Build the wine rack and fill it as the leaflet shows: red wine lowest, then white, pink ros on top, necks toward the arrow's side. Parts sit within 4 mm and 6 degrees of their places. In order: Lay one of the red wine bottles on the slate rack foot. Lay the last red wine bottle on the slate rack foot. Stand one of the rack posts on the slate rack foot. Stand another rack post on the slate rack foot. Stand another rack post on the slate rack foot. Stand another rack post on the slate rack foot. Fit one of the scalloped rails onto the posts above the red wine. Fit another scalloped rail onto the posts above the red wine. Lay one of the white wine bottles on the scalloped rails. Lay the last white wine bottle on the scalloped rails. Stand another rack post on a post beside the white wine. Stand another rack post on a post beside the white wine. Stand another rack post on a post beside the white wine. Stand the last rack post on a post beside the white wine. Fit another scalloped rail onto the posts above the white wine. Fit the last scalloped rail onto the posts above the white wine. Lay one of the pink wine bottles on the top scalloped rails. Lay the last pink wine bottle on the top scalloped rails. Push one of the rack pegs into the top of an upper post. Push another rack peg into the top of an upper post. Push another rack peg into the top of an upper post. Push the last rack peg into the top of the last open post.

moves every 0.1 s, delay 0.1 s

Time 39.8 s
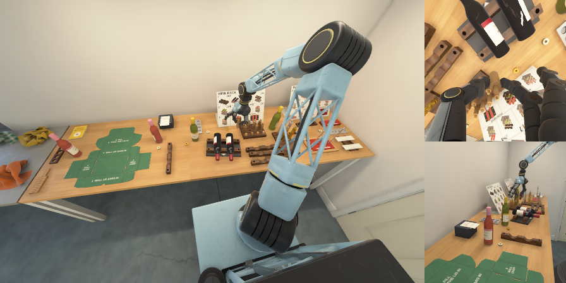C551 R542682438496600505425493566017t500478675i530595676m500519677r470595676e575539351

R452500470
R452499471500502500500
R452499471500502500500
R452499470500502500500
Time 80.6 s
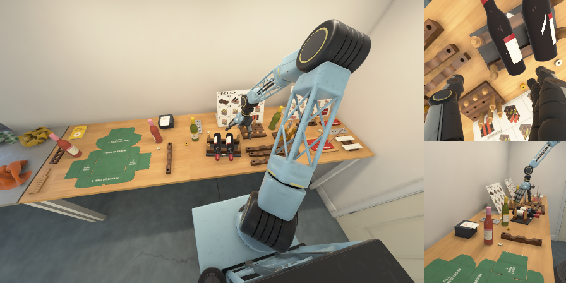C551 R546694426494600504415493552146t500415679i530592678m500584680r470593677e573538351

hold
R499498499t500498498i500498500m500500499r500497500
R495492498t500504499i500494500m500495500r500494500
R488487497t500508500i500491500m500492500r500492500
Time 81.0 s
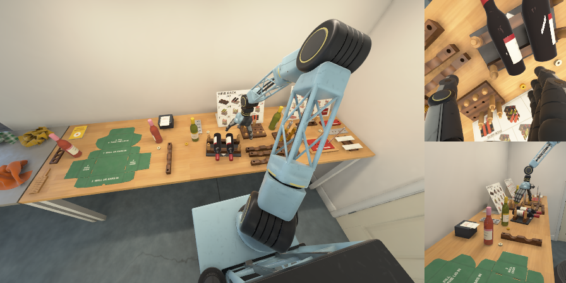C551 R546694426494600504415493552152t500409676i530590678m500589678r470589678e572538351

R472489493500498500500t500510500i500490500m500490500r500490500
R457496488499496500500t500511500i500490500m500490500r500490500
R448500486499494500500t500509500i500490500m500489500r500489500
R446500486500492500500t500507500i500490500m500489500r500490500
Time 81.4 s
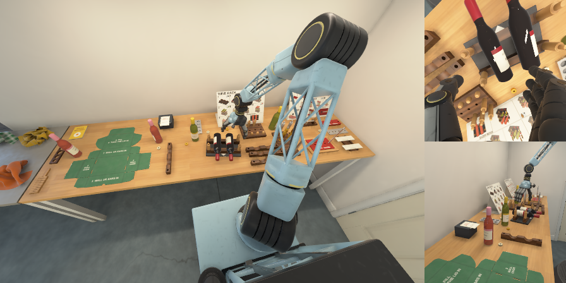C551 R533691423494600503413493549133t500420677i530577679m500577679r470577678e567535349

R446500486500491500500t500506499i500490499m500490499r500489499
R446500486500491500500t500506500i500490500m500489500r500489500e476499505
R445500486500491500500t500507499i500489500m500489500r500488500e476500505
R445500485500491500500t500508499i500489500m500489500r500489500e474501505
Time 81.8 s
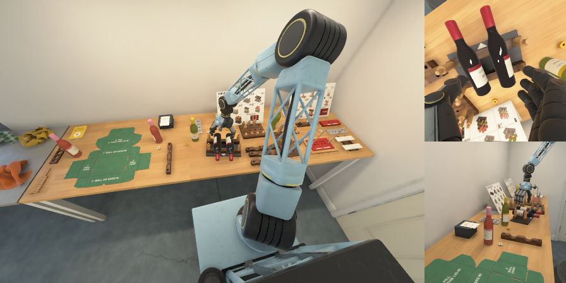C551 R511691417494600503408494538113t500427676i530565678m500564678r470564678e556534351

R446499485500491500500t500509500i500489500m500489500r500488500
R446499486500491500500t500509500i500489500m500488500r500488500
R446500486500491500500t500510500i500489500m500488500r500488500
R445500486500490500500t500510500i500488500m500488500r500488500
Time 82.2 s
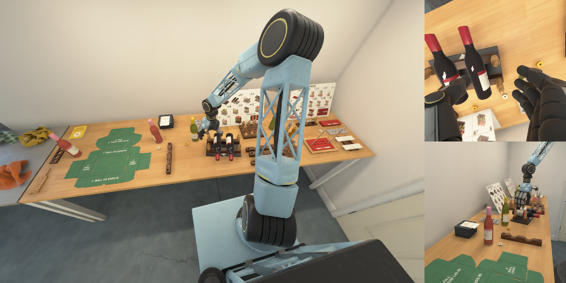C551 R488690411495600502403494525090t500437676i530552678m500550678r470550678e544534353

R445500486499490500500t500510500i500488500m500488500r500488500
R446499486500491500500t500510500i500488500m500488500r500488500
R446500486500491500500t500510500i500489500m500494500r500495500
R445500485500491500500t500511500i500495500m500495500r500495500
